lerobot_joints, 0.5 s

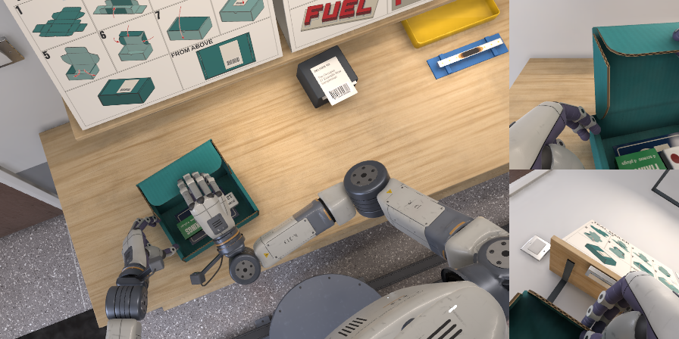R joints 48 -4 -96 81 -60 -92 97, 551 145 204, 95 0 -30, 30 0 95, 0, tips 16 38 124, 21 53 125, 4 53 126, -12 52 122, -27 54 109. L joints 14 65 -35 110 62 -34 50, 502 254 85, 1 -58 -81, -100 -9 5, 64, tips 20 -9 125, 25 -87 125, 6 -89 125, -10 -40 65, -22 -39 58. Torso joints 794. Base. Camera 253 139 1332, 21 -12 -97, -54 -84 -1
{"right_j1.pos": 48.4, "right_j2.pos": -3.5, "right_j3.pos": -95.7, "right_j4.pos": 81.4, "right_j5.pos": -59.9, "right_j6.pos": -92.5, "right_j7.pos": 97.0, "right_grip.pos": 0, "right_thumb_x.pos": 15.6, "right_thumb_y.pos": 38.3, "right_thumb_z.pos": 124.2, "right_index_x.pos": 21.1, "right_index_y.pos": 52.6, "right_index_z.pos": 124.8, "right_middle_x.pos": 4.0, "right_middle_y.pos": 53.5, "right_middle_z.pos": 126.3, "right_ring_x.pos": -12.4, "right_ring_y.pos": 52.0, "right_ring_z.pos": 121.7, "right_little_x.pos": -26.8, "right_little_y.pos": 54.0, "right_little_z.pos": 108.6, "left_j1.pos": 14.1, "left_j2.pos": 64.8, "left_j3.pos": -35.5, "left_j4.pos": 109.6, "left_j5.pos": 62.3, "left_j6.pos": -34.1, "left_j7.pos": 49.5, "left_grip.pos": 66, "left_thumb_x.pos": 19.9, "left_thumb_y.pos": -9.2, "left_thumb_z.pos": 124.8, "left_index_x.pos": 25.5, "left_index_y.pos": -87.0, "left_index_z.pos": 125.3, "left_middle_x.pos": 6.0, "left_middle_y.pos": -89.0, "left_middle_z.pos": 125.3, "left_ring_x.pos": -9.8, "left_ring_y.pos": -40.3, "left_ring_z.pos": 64.7, "left_little_x.pos": -21.6, "left_little_y.pos": -39.4, "left_little_z.pos": 58.3, "t1.pos": 794.2, "forward.pos": 0.0, "left.pos": 0.0, "turn_left.pos": 0.0}

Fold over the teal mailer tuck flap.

{"right_j1.pos": 47.1, "right_j2.pos": -2.8, "right_j3.pos": -92.0, "right_j4.pos": 86.0, "right_j5.pos": -57.6, "right_j6.pos": -91.0, "right_j7.pos": 91.8, "right_grip.pos": 0, "right_thumb_x.pos": 18.5, "right_thumb_y.pos": 57.1, "right_thumb_z.pos": 117.2, "right_index_x.pos": 20.2, "right_index_y.pos": 43.0, "right_index_z.pos": 120.8, "right_middle_x.pos": 4.7, "right_middle_y.pos": 40.9, "right_middle_z.pos": 120.0, "right_ring_x.pos": -11.9, "right_ring_y.pos": 48.7, "right_ring_z.pos": 120.6, "right_little_x.pos": -26.8, "right_little_y.pos": 54.6, "right_little_z.pos": 108.9, "left_j1.pos": 14.4, "left_j2.pos": 63.6, "left_j3.pos": -36.4, "left_j4.pos": 108.4, "left_j5.pos": 61.9, "left_j6.pos": -35.0, "left_j7.pos": 48.9, "left_grip.pos": 71, "left_thumb_x.pos": 14.7, "left_thumb_y.pos": -5.5, "left_thumb_z.pos": 124.7, "left_index_x.pos": 23.4, "left_index_y.pos": -88.2, "left_index_z.pos": 126.0, "left_middle_x.pos": 6.0, "left_middle_y.pos": -88.4, "left_middle_z.pos": 125.4, "left_ring_x.pos": -9.8, "left_ring_y.pos": -40.8, "left_ring_z.pos": 64.2, "left_little_x.pos": -21.3, "left_little_y.pos": -39.4, "left_little_z.pos": 58.3, "t1.pos": 793.4, "forward.pos": 0.0, "left.pos": 0.1, "turn_left.pos": 0.0}
